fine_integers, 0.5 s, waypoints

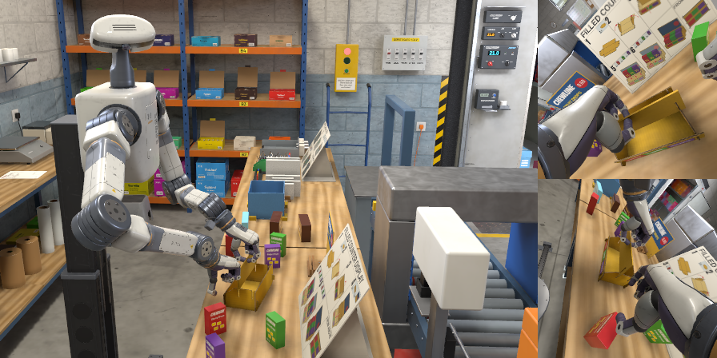R 356 -196 123, 6 9 -99, 55 83 10, 39, tips 15 9 115, 15 84 116, 6 44 74, -10 40 66, -21 39 60. L 425 -18 115, 11 -2 -99, -98 16 -11, 0, tips 18 -36 106, 19 -50 108, 7 -45 63, -10 -43 56, -22 -42 50. Base. Camera 500 -1611 890, -1 96 -29, 100 1 1
35618,-19600,12267,8992,29753,1559,3946,1513,918,11506,1526,8359,11582,615,4368,7437,-989,4004,6621,-2147,3911,5967,42470,-1812,11528,-19865,23449,-1325,0,1763,-3595,10638,1945,-4959,10753,655,-4497,6282,-996,-4303,5559,-2195,-4202,5046,0,0,0

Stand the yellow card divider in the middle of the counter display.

35607,-19604,12266,9013,29786,1519,3812,1519,926,11508,1521,8372,11583,597,4364,7421,-1026,4011,6646,-2186,3912,5962,42459,-1845,8403,-19873,23270,-1338,0,2072,-5686,9255,2441,-3060,9055,654,-4499,6273,-1008,-4328,5550,-2092,-4026,5208,1,18,5
